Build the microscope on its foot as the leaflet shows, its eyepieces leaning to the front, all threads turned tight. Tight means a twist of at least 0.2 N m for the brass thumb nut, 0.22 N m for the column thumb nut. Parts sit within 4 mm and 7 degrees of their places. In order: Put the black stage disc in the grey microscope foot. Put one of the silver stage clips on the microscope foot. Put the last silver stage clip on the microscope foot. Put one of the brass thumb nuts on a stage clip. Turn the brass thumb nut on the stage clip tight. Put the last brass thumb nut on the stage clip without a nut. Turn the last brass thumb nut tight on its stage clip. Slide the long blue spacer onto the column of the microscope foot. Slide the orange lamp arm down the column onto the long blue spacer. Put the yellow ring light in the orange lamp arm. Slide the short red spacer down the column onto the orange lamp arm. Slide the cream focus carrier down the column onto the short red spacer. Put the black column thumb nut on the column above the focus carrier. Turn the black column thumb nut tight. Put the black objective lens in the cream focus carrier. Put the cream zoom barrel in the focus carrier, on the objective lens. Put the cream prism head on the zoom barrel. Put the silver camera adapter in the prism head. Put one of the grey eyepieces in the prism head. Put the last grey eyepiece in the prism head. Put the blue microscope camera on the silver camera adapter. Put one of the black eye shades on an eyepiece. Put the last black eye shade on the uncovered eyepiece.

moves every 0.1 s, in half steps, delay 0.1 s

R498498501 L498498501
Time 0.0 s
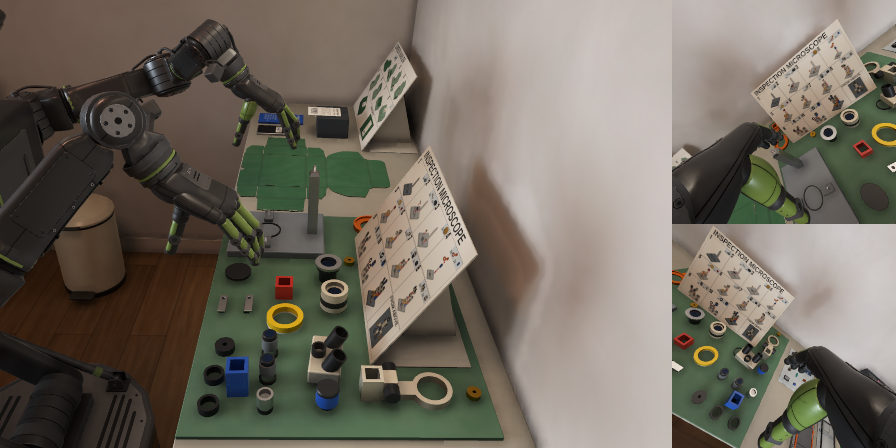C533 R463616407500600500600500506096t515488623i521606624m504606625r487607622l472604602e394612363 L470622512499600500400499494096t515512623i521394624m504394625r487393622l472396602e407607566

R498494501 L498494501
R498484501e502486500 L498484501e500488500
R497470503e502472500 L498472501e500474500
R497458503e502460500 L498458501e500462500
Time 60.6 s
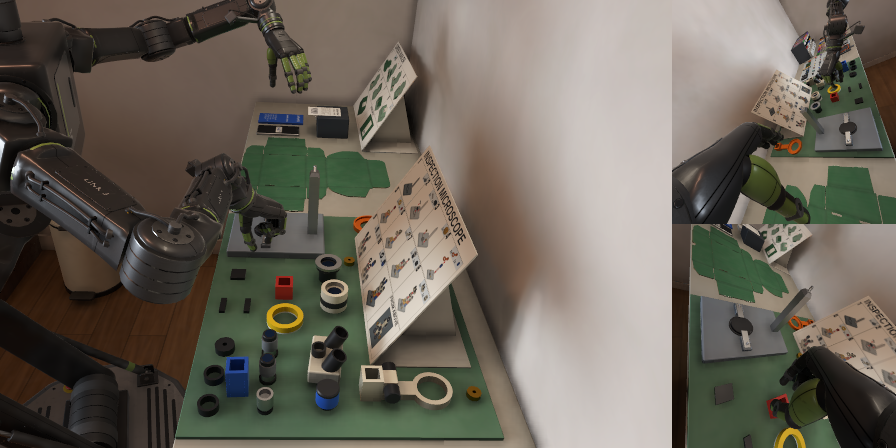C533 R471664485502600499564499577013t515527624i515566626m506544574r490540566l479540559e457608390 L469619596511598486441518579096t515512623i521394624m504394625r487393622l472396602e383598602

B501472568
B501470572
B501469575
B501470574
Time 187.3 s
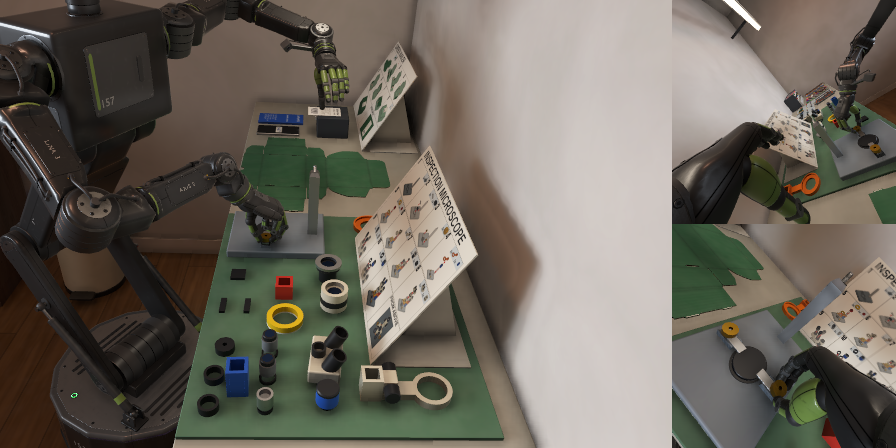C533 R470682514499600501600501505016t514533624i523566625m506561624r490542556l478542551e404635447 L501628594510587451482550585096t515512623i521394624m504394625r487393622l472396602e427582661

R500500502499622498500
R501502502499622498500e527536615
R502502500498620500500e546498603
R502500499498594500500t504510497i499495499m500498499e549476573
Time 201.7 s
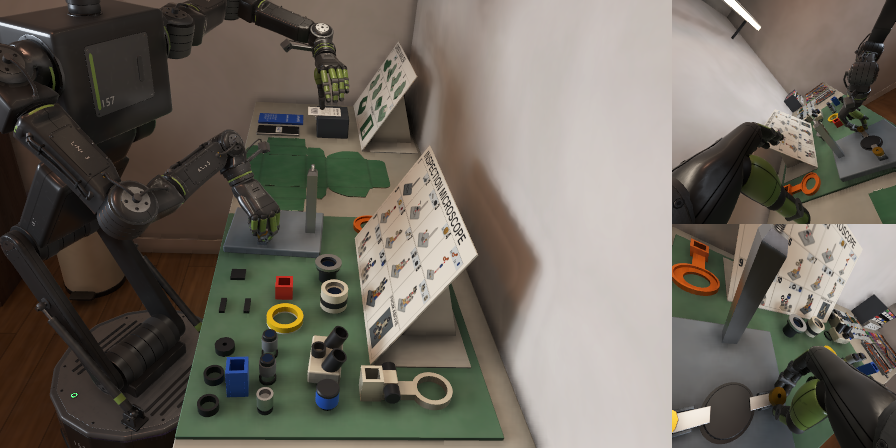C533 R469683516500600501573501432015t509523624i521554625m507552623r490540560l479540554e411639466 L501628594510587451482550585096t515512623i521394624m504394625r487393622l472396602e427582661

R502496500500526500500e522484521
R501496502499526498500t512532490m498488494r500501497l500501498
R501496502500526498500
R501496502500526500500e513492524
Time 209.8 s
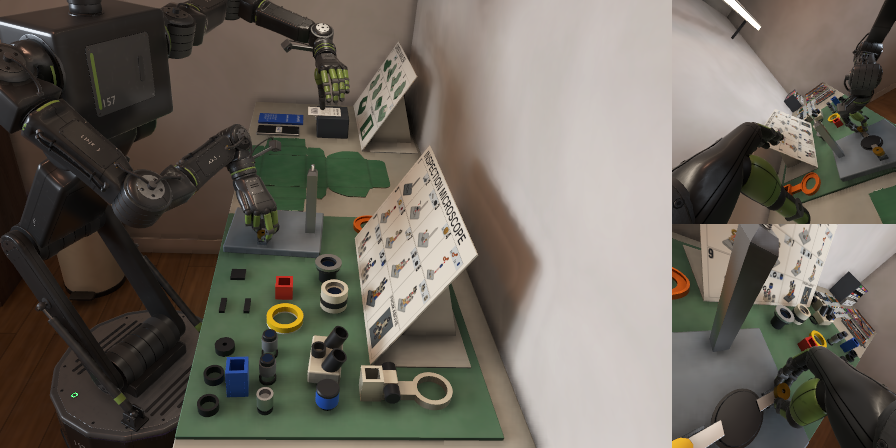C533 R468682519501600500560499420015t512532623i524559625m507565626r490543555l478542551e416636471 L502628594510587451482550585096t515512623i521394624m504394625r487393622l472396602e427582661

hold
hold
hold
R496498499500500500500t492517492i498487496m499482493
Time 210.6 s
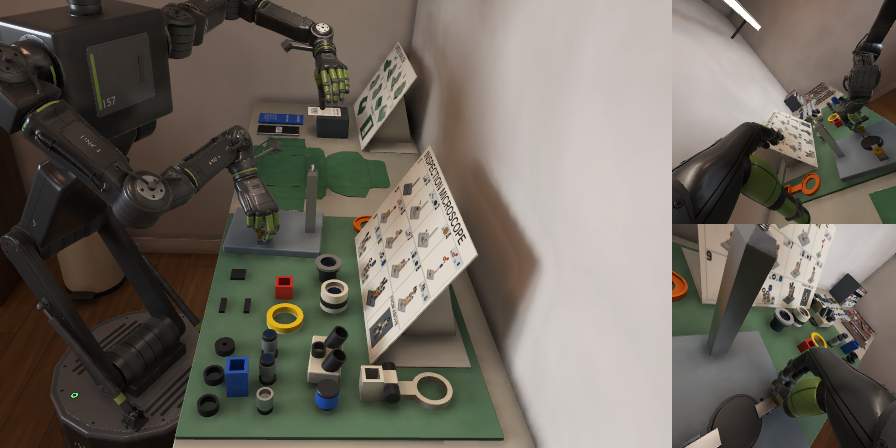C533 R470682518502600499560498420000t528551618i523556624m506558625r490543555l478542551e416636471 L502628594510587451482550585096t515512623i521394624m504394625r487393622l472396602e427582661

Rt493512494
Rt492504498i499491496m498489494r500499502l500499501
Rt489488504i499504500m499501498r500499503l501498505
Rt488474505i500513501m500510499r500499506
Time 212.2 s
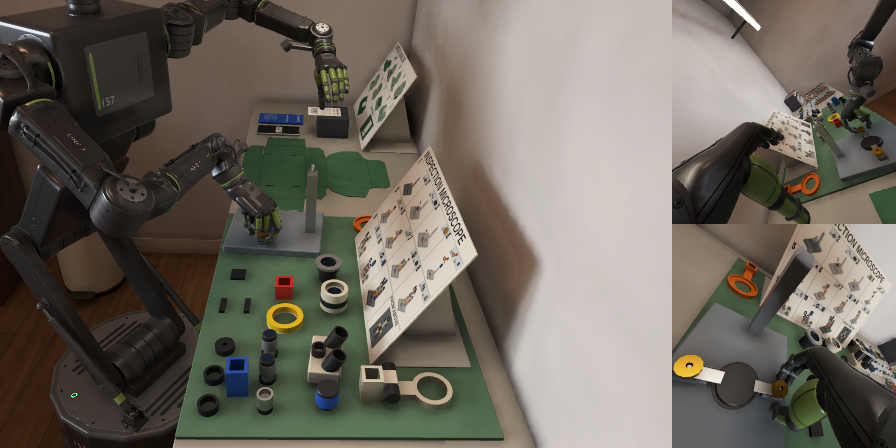C533 R467682518500600500599500488031t514524624i524569625m506570625r490540565l479539559e412627450 L502628594510587451482550585096t515512623i521394624m504394625r487393622l472396602e427582661

hold
hold
hold
hold
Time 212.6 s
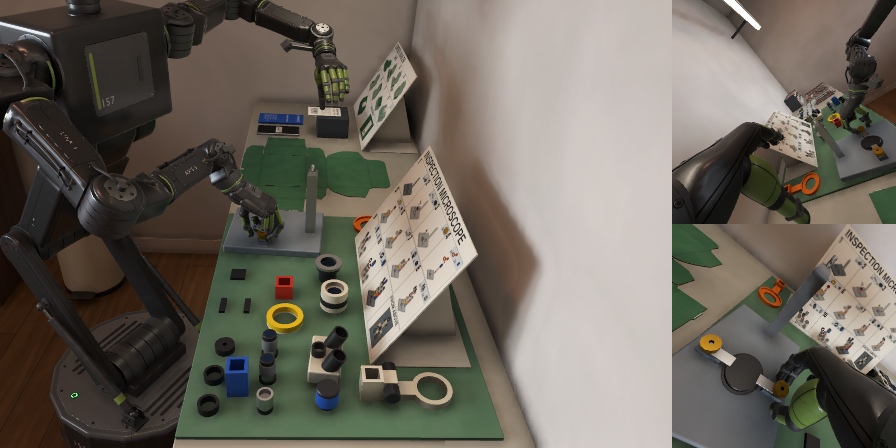C533 R467682518500600500600500496031t515524624i524569625m506570625r490540566l479539559e412626448 L502628594510587451482550585096t515512623i521394624m504394625r487393622l472396602e427582661

R500498500500502500500t500504500i500496500m500495500
R500498500500504500500
R500496500500504498500m500495500
R498496500500504498500t500504500i500496500m500495500
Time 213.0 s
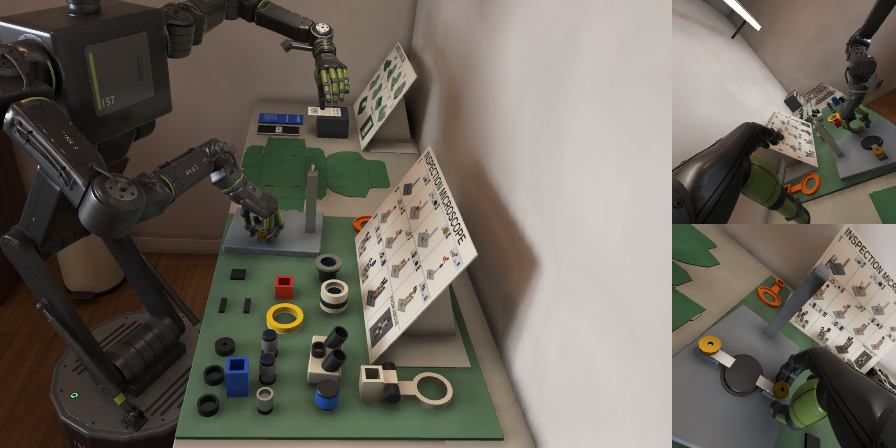C533 R467682518500600500600500494024t515527624i524567625m506566625r490541566l479539559e412626448 L502628594510587451482550585096t515512623i521394624m504394625r487393622l472396602e427582661

R496498499500512500500m500495500
R496498499500520500500t500503500i499501500m500500499
R496498501500524500500t500499500i499500500m500498499
R496498501500526500500t501510497i499494498m500493497r500500499e511508525
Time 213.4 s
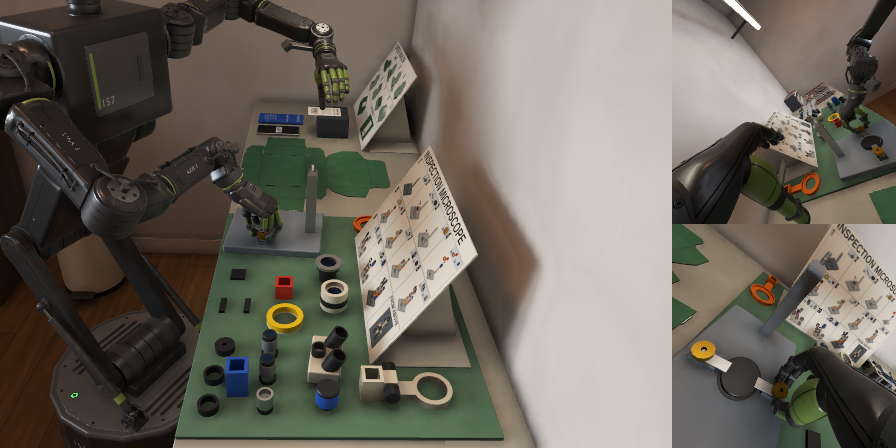C533 R467682518500600500598500481021t514529624i524566625m506565626r490541566l479539559e412629451 L502628594510587451482550585096t515512623i521394624m504394625r487393622l472396602e427582661

R498498500500526500500t503522493i498487497m499486495r500500497l500500498
R498498500498526500500t504530487i498483494m499482492l501500497
R496498499498528500500t504529488i498485495r500500497
R496498499500528500500t505530487m499482492r500500497l501501497
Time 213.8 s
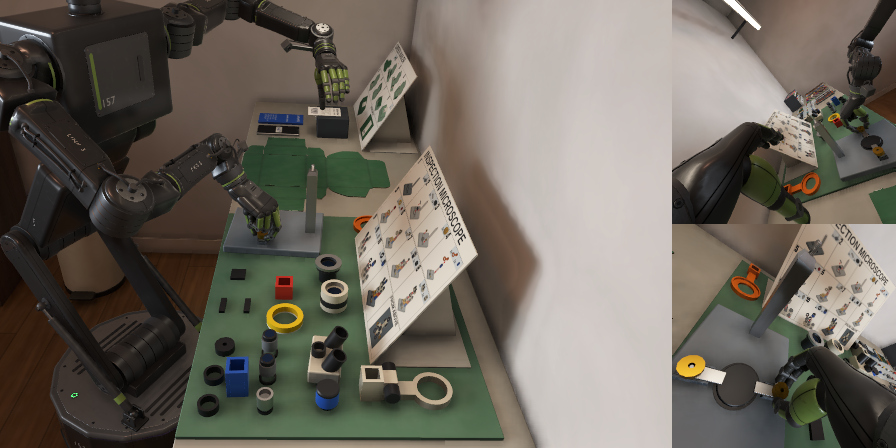C533 R467682518501600500593499462017t514532623i524563625m506564625r490540563l479539557e414631456 L502628594510587451482550585096t515512623i521394624m504394625r487393622l472396602e427582661

R497498497500526500500t505529488
R497498497500526500500r500500497l500500498
R496498499500526500500r500501497l500500498
R496496499500526500500t506525490i497488496m501485493l500500498
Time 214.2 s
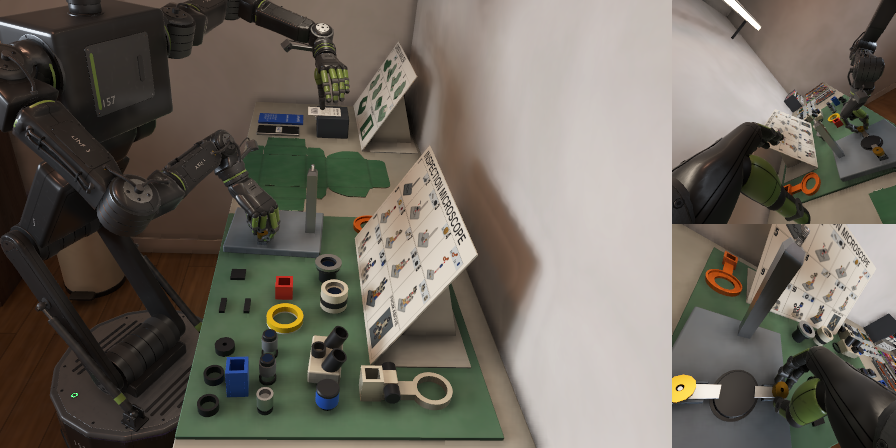C533 R467682518501600500585500447015t513533623i525562625m505562625r490540560l479539554e414634462 L502628594510587451482550585096t515512623i521394624m504394625r487393622l472396602e427582661

R497496497500526500500t507528488i496486495m501483492r500501497l500501498
R497498497500528500500
R496498499500528500500t508528488r500501498l500501499e508504528
R496498499500526500500t510528488l500501499
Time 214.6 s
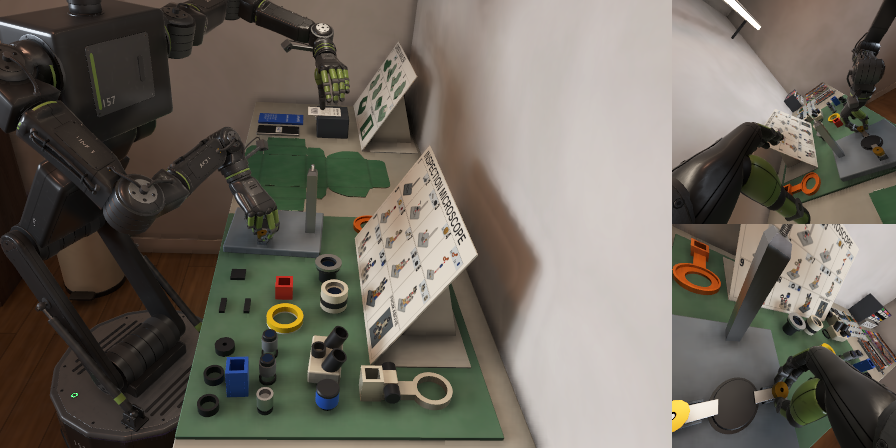C533 R468682518501600500571500430015t510533623i525562625m507563626r490542557l478540552e415635467 L502628594510587451482550585096t515512623i521394624m504394625r487393622l472396602e427582661

R494498499500526500500
R494498499500526500500
R494498499500520500500
R496496501500514500500t513528488i496484494r500501499l500501500
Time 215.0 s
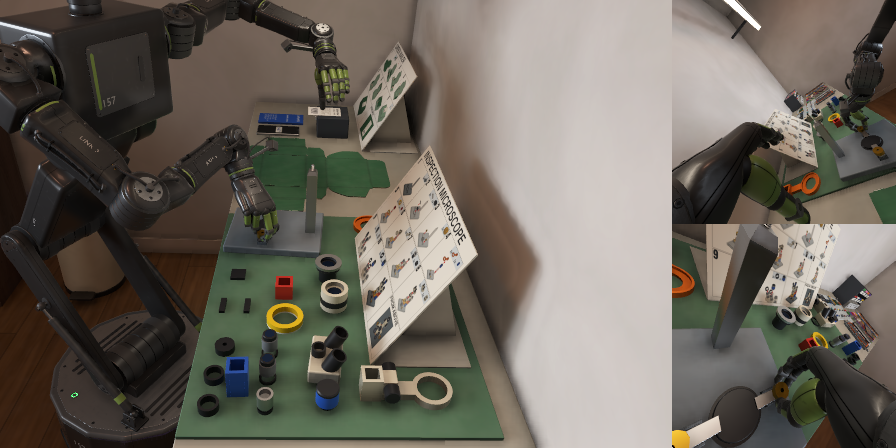C533 R467682518501600500559499419015t510533623i524563625m507562625r490542557l478541551e415637471 L502628594510587451482550585096t515512623i521394624m504394625r487393622l472396602e427582661

R498496501500510500500
R498498501500508500500
R498498501500508500500
R498496501500510500500
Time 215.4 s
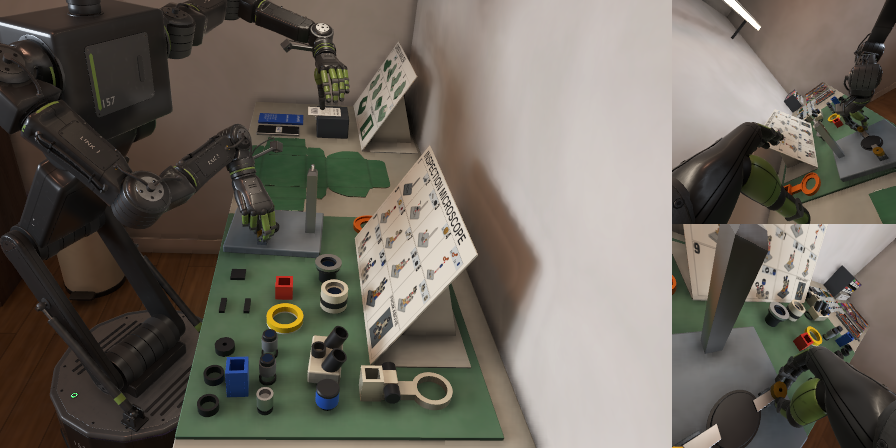C533 R467682518501600499553499415015t511533623i524563625m507562625r490543556l478542551e415637473 L502628594510587451482550585096t515512623i521394624m504394625r487393622l472396602e427582661

Rt514528487
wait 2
Rt508515496i498492498m499492497
Rt499500500i500499500m500499500
Rt500498500i500502500m500502500
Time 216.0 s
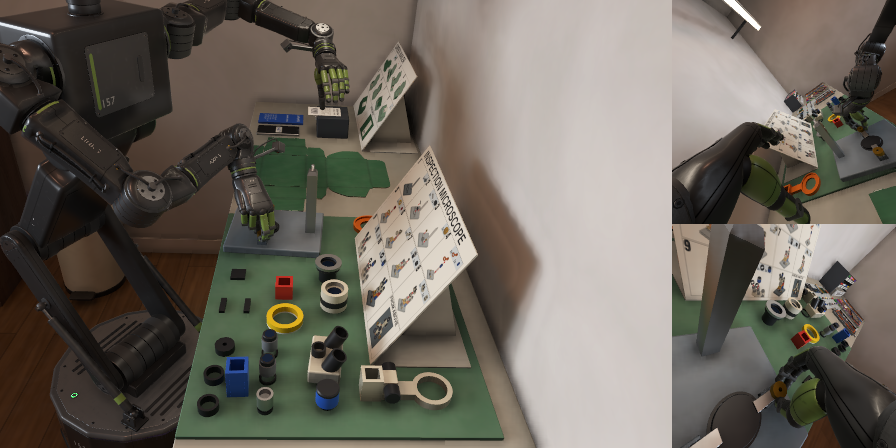C533 R467682518501600499550499414017t510532623i524564626m508563626r490543556l478542551e415638474 L502628594510587451482550585096t515512623i521394624m504394625r487393622l472396602e427582661

R498498501502500500500t500496500i500504500m500504500
R498498501t502493500i500506499m500507499r500499502l500499501
Rt503493501i500506500m499506500r500497503l501498505
Rt504495501i500504500m499504500r500498506l500499503
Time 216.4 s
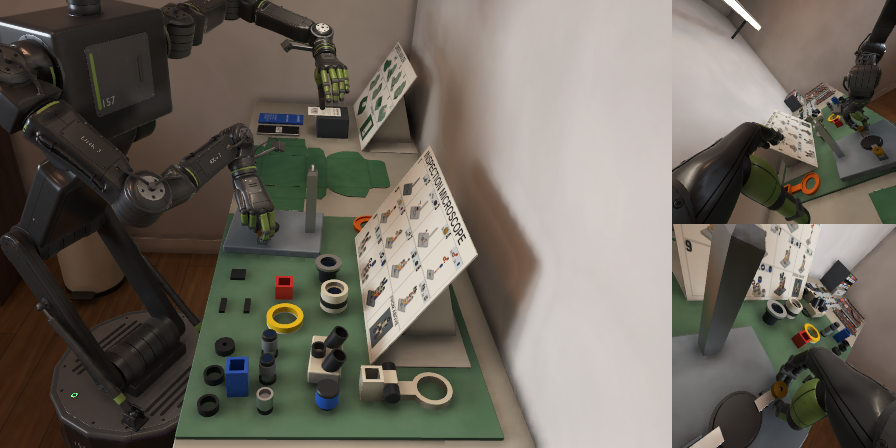C533 R467682518501600500550500414030t512525624i524571625m507570625r490541558l478540554e415638474 L502628594510587451482550585096t515512623i521394624m504394625r487393622l472396602e427582661

Rt503498501i500499500m499501500r500499504l501498505
R499498498500480500500i500498500r500500503l501499504
R499498498500444500500m500499500r500500502e500482449
R499498498500420500500r500500502
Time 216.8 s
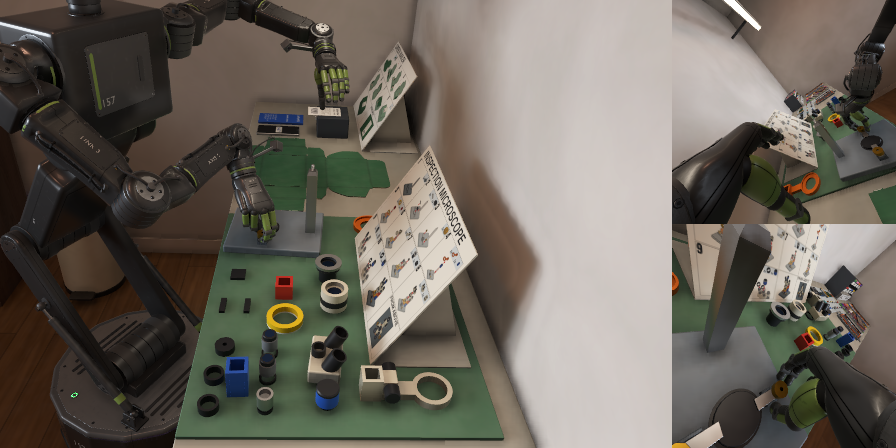C533 R467682518500600500566500425031t514524624i524570625m506570625r490540562l479539558e415636469 L502628594510587451482550585096t515512623i521394624m504394625r487393622l472396602e427582661

R499498498500412500500r500500502l500500502e494466419
R499498498500410500500r500500502
R499498498502410500500r500500502e488456421
R498498500502430499500r500500502
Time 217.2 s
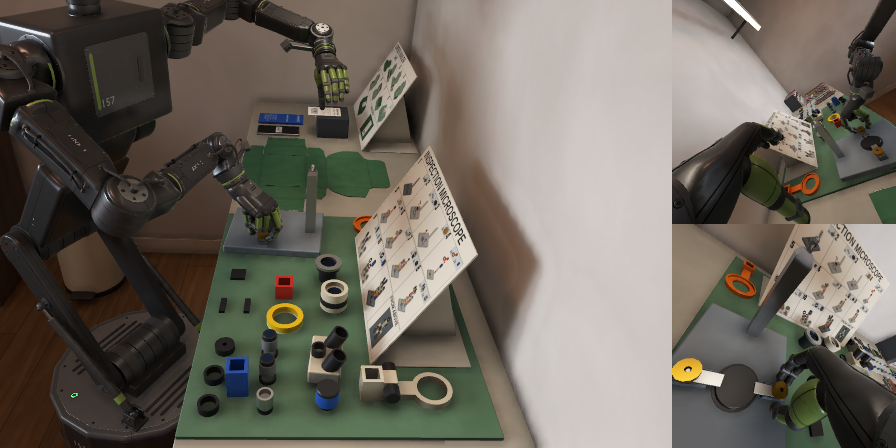C533 R467682518500600499598500481031t514524624i524570625m507569625r490540565l479539560e413628451 L502628594510587451482550585096t515512623i521394624m504394625r487393622l472396602e427582661

R498496500502466499500
hold
R498498500500500500500
hold
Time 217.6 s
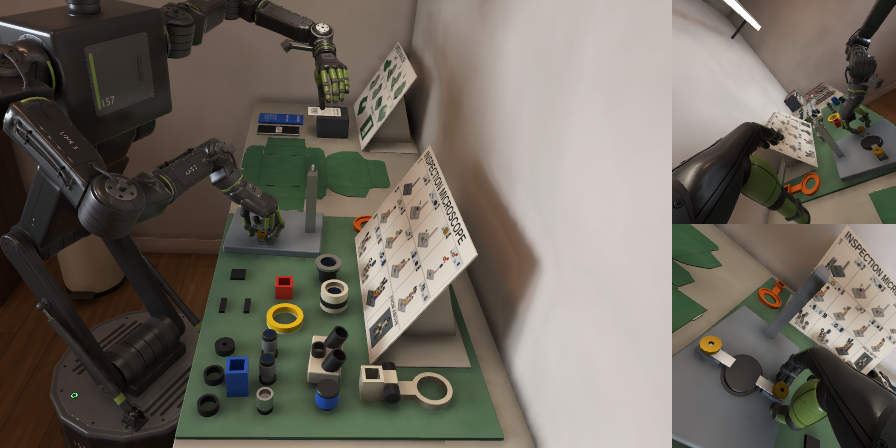C533 R467682518501600500600499496031t514524624i524570625m507569625r490540566l479539560e412626448 L502628594510587451482550585096t515512623i521394624m504394625r487393622l472396602e427582661

R499498498500502500500t501505500i500495500m500495500
R499498498500506500500
Rt500505500i500495500m500495500
Rt500504500i499500500m500494500
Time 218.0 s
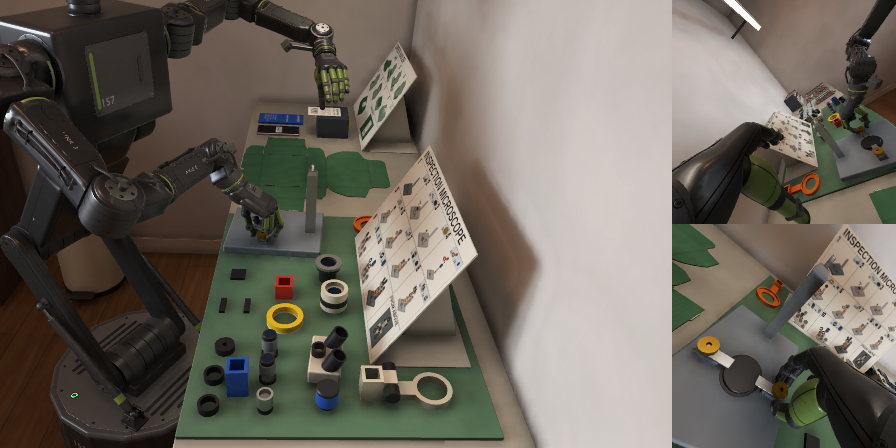C533 R467682518501600500600499494022t515529624i524566626m507565626r490540566l479539560e412626448 L502628594510587451482550585096t515512623i521394624m504394625r487393622l472396602e427582661

R498498501500508500500t500504500m500497500
R498498501500518500500t500502500m500500499
R496498501500524500500t501511497i500493499m499494497r500500499l500500499
R498498501500526500500t503522492i499487497m499487495r500500497l500500497
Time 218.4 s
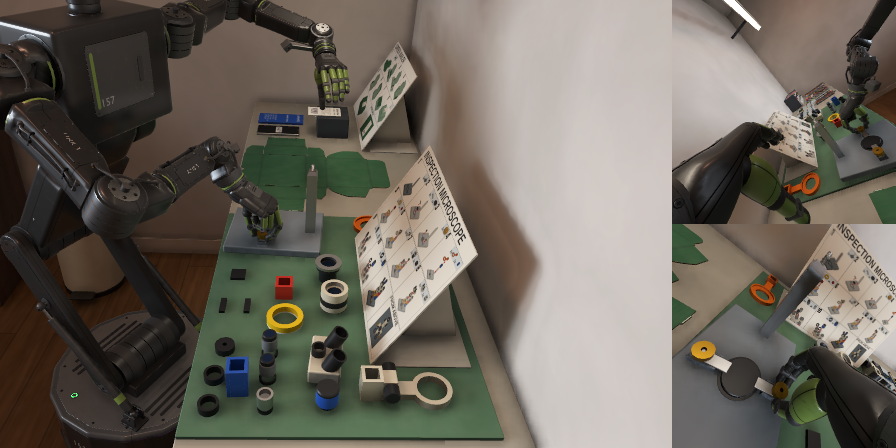C533 R467682518500600500598500480019t514531624i524565626m506564625r490540566l479539559e412628451 L502628594510587451482550585096t515512623i521394624m504394625r487393622l472396602e427582661

R498498500500526498500t505531486i498483494m499482492l501500497
R498498500500526498500t506529487r500500497e509508523
R498498500500526500500t508530487i497484494m499482492r500500497l501501497
R498496500500526500500
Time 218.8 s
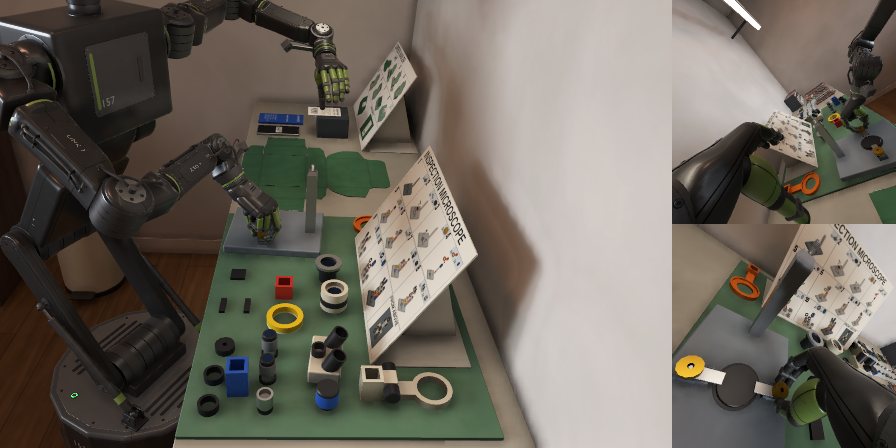C533 R467682518501600500593499464016t510532623i524563625m507563625r490540562l479539556e414630456 L502628594510587451482550585096t515512623i521394624m504394625r487393622l472396602e427582661

R496496499500526500500r500500497
R496498499500526500500t512531487r500500497l500500498
R496498499500524500500
R494498499500518500500t515531487i498486495r500501497l500500498
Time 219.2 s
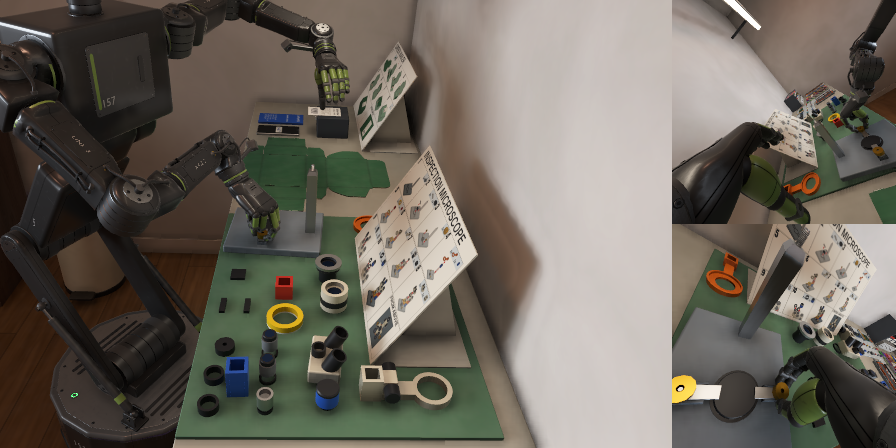C533 R468682518501600500585499447016t508532623i524562625m507564626r491540559l479540553e414633460 L502628594510587451482550585096t515512623i521394624m504394625r487393622l472396602e427582661

R494498499500512500500
R496498499500510500500
R498498500500510500500t514531486i496485494m499482491r499501499l500501499
R498498500500510500500
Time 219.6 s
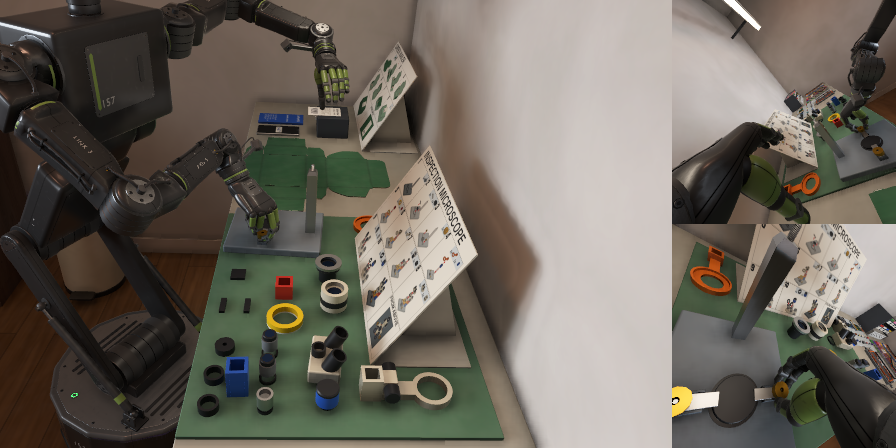C533 R467682518501600500581499442015t515533624i525562625m506563626r490541557l479540552e414634463 L502628594510587451482550585096t515512623i521394624m504394625r487393622l472396602e427582661

R497498497500514500500t509530486i496484494r499501499l500501499
R497496497500520500500
R497498497500522500500e507500522
R497498497500516500500
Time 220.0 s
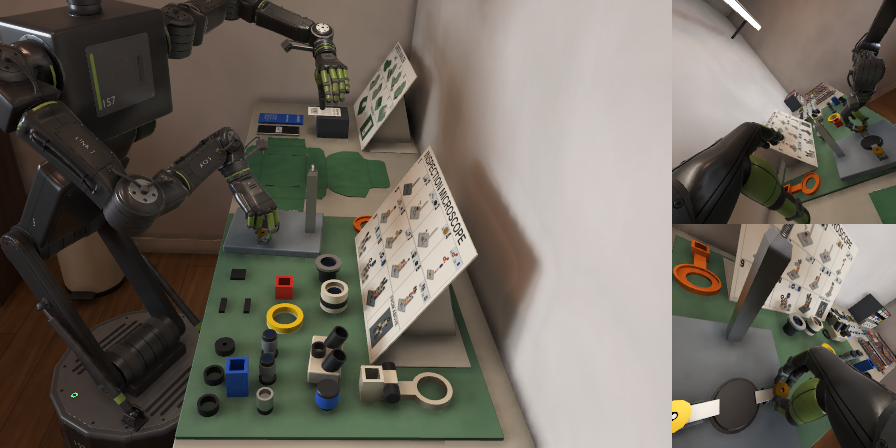C533 R468682519501600500574499433015t515533624i525562625m505563626r490542556l478541551e415635466 L502628594510587451482550585096t515512623i521394624m504394625r487393622l472396602e427582661

R497496497500512500500
R497498495500512502500
R497498495498512500500
R495496497498510500500
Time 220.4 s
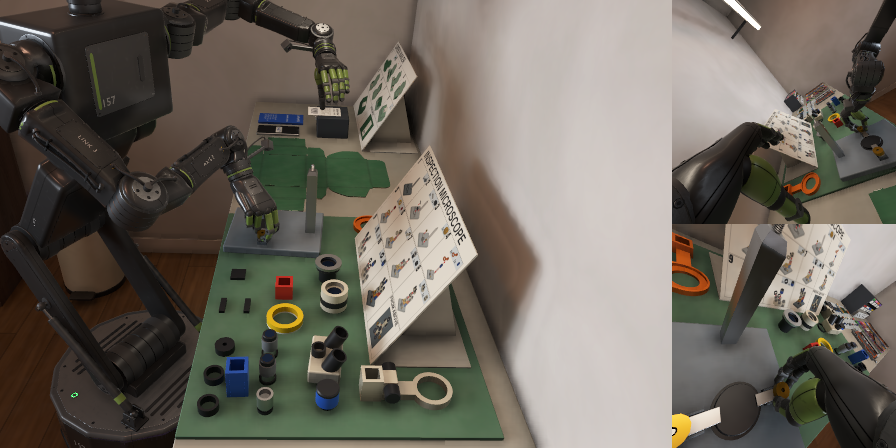C533 R468682519501600500569499427015t514533624i525561625m505564626r490542556l478541551e415635468 L502628594510587451482550585096t515512623i521394624m504394625r487393622l472396602e427582661

R495498495500510500500
R495498495500512500500
R495496495500512500500
R496498499500500500500
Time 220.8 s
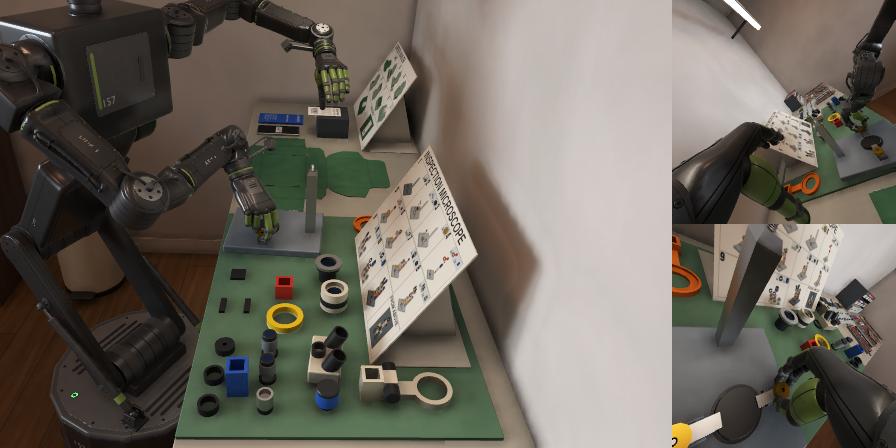C533 R468682519501600500564499423015t513533623i525561625m505564626r490542556l478541551e415636470 L502628594510587451482550585096t515512623i521394624m504394625r487393622l472396602e427582661

hold
Rt512529487m500480490r500501499
hold
hold
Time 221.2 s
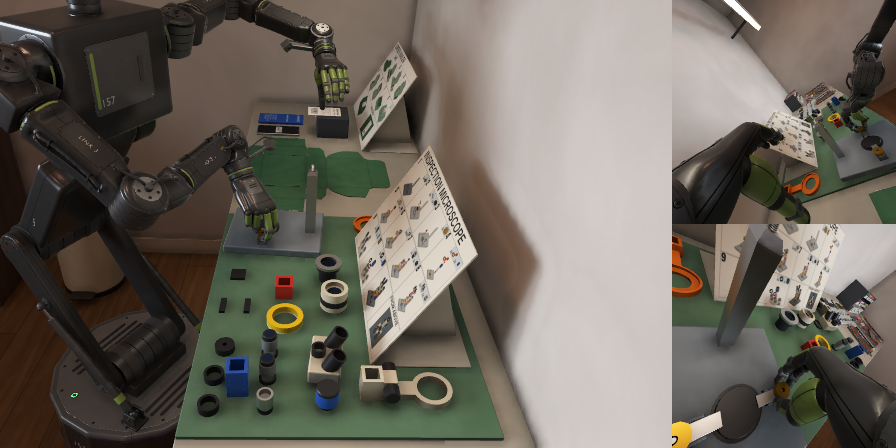C533 R468682519501600500566499425014t513534623i525561625m503564625r490543556l478541551e415636469 L502628594510587451482550585096t515512623i521394624m504394625r487393622l472396602e427582661

Rt511526489i496486495m502481492
Rt505512496i498493498m501492497
Rt500499500i500501500m500501500
Rt500497500i500502500m499502500
Rt500496500i500504500m499504500
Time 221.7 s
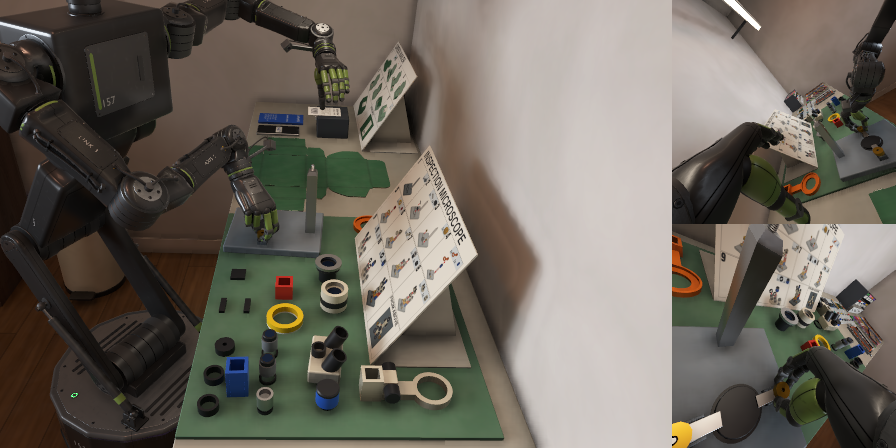C533 R468682519501600500566499425017t512532624i526563625m503565626r490543556l478541551e415636469 L502628594510587451482550585096t515512623i521394624m504394625r487393622l472396602e427582661

Rt501488500i500511500m500510499r500499502l500499502
Rt502489501i500512500m502510499r500498506l500498505
Rt502492501i498510500m503505500r500499504l500499504
Ri498502500m502500500r500498504
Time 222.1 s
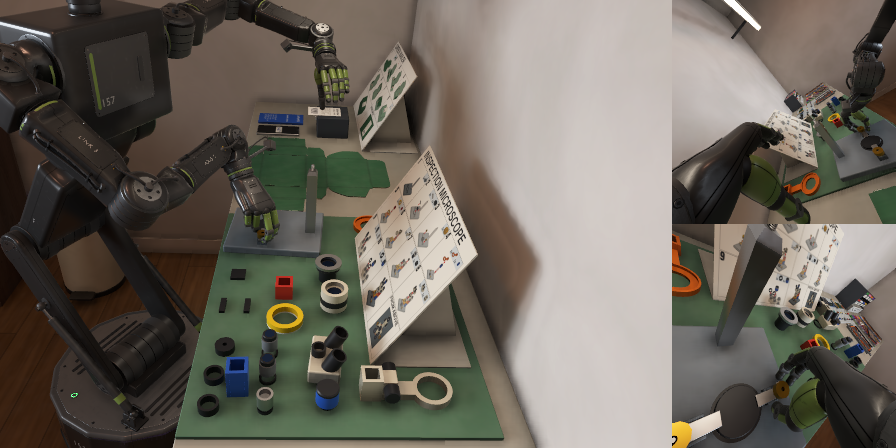C533 R467682519501600500565499424038t514521624i526574625m504575625r490541559l478540554e415636469 L502628594510587451482550585096t515512623i521394624m504394625r487393622l472396602e427582661

R499478498t501500500i498498500m501498500r500499505l501499503
R499454494t501498500i500499500m501501500
R499450469500500498500t501493500i500505500m501506500r500501503l501499503e514466466
R497464434502502499500r500500502e505460435
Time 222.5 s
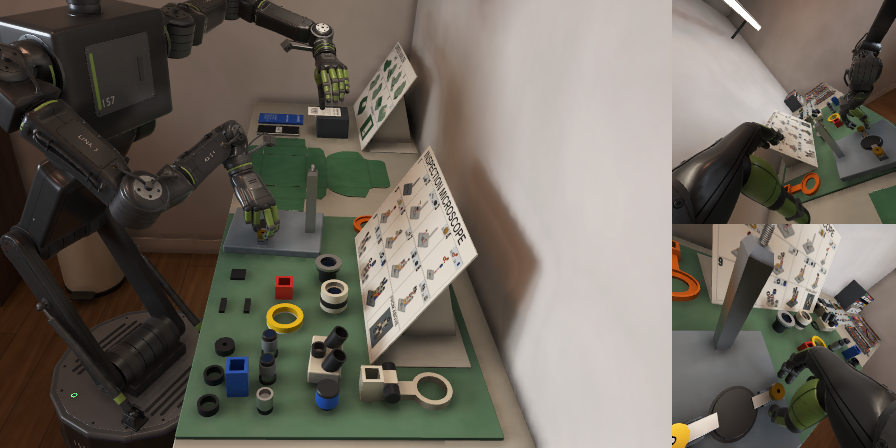C533 R468675516502600500565499424043t515518624i524576625m506576625r490540565l479539558e417632466 L502628594510587451482550585096t515512623i521394624m504394625r487393622l472396602e427582661

R498476401502504499500t500495500l500500501e483470414
R499484383502504499500r500500501l500500501e464480406
R498490374502504499500e452480405
R499490372503504497500e445478409
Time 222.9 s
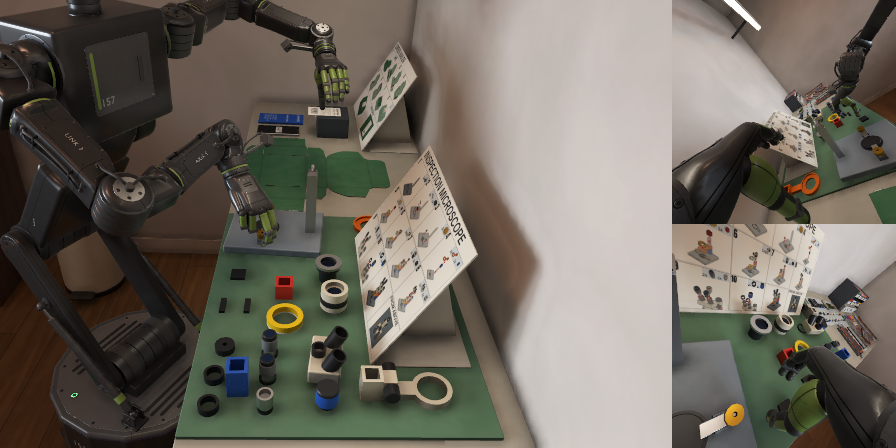C533 R467672496503600502564499423052t515513624i524580625m507580625r490540566l478539559e409627446 L502628594510587451482550585096t515512623i521394624m504394625r487393622l472396602e427582661

R497488372503506497500e437476416
R496488374503510495500e434478423
R496488374505516489500e431478433
R495490372508522485500e425486442
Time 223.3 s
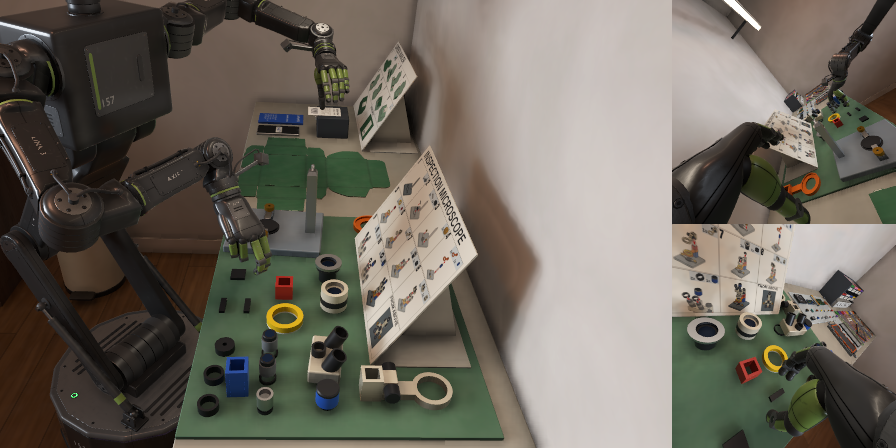C533 R467670465508600504557499418052t515513624i524580625m507580625r490540566l478539559e395622429 L502628594510587451482550585096t515512623i521394624m504394625r487393622l472396602e427582661

R495490372511530480500e421496453
R493492371512536476500
R493490371510538474500
R493490373510538474500
